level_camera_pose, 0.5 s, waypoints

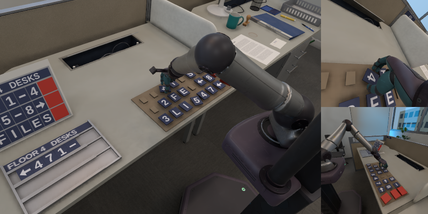R 100 763 870, 0 100 0, -16 0 99, 47, tips 15 16 125, 24 78 125, 6 78 125, -10 41 66, -21 39 59. Base. Camera 794, 7 72 69, 99 -10 0
R525691468500600500484500599047t500500500i500500500m500500500r500500500l500500500 B500500500

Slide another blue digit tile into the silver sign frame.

R525692467500600500484500599046t500502500i500498500m500498500l501500499
